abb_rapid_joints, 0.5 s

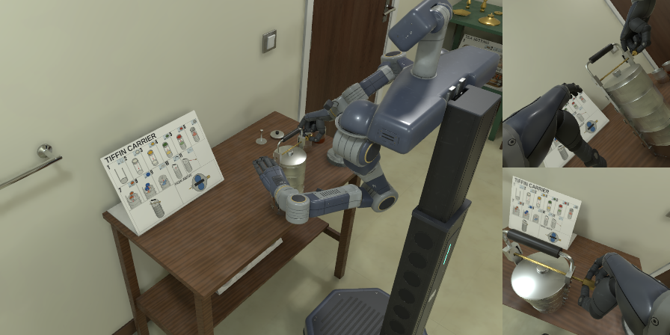R joints 37 75 -101 126 32 -75 105, 394 -15 247, 0 37 -93, 100 -3 -1, 3, tips 18 34 106, 18 59 107, 7 45 62, -10 43 56, -22 42 51. L joints 84 -27 -19 122 71 -95 -84, 361 225 222, 60 -29 -74, -67 32 -67, 96, tips 15 28 114, 21 -121 115, 4 -122 116, -13 -122 112, -28 -118 91. Torso joints 663. Base. Camera -430 1183 1255, 53 -58 -62, -74 -67 0
T_ROB_R: MoveAbsJ [36.9,75.0,-101.4,126.2,32.1,-74.6,105.4], vmax, fine, tool0;
T_ROB_R: g_MoveTo 3.4;
T_ROB_R: Set_thumb [17.6,33.6,106.0];
T_ROB_R: Set_index [18.3,58.7,107.0];
T_ROB_R: Set_middle [6.6,45.2,62.4];
T_ROB_R: Set_ring [-10.1,42.6,55.9];
T_ROB_R: Set_little [-21.9,41.7,50.9];
T_ROB_L: MoveAbsJ [83.9,-26.6,-18.7,122.4,71.3,-95.1,-83.8], vmax, fine, tool0;
T_ROB_L: g_MoveTo 96.0;
T_ROB_L: Set_thumb [15.2,27.7,114.2];
T_ROB_L: Set_index [21.2,-121.2,114.9];
T_ROB_L: Set_middle [4.2,-121.7,116.0];
T_ROB_L: Set_ring [-12.6,-122.1,112.3];
T_ROB_L: Set_little [-28.5,-118.2,91.3];
Set_torso [663.5];
Set_base [0.0,0.0,0.0];

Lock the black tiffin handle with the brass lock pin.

T_ROB_R: MoveAbsJ [35.1,74.5,-100.9,125.5,31.8,-75.6,106.1], vmax, fine, tool0;
T_ROB_R: g_MoveTo 0.0;
T_ROB_R: Set_thumb [18.5,41.3,102.1];
T_ROB_R: Set_index [20.1,49.3,102.0];
T_ROB_R: Set_middle [6.6,44.4,62.9];
T_ROB_R: Set_ring [-10.6,42.1,56.6];
T_ROB_R: Set_little [-21.5,41.7,50.8];
T_ROB_L: Set_middle [4.2,-121.7,115.9];
T_ROB_L: Set_ring [-12.6,-122.3,112.2];
T_ROB_L: Set_little [-27.9,-118.5,91.2];
Set_base [0.1,0.0,0.0];
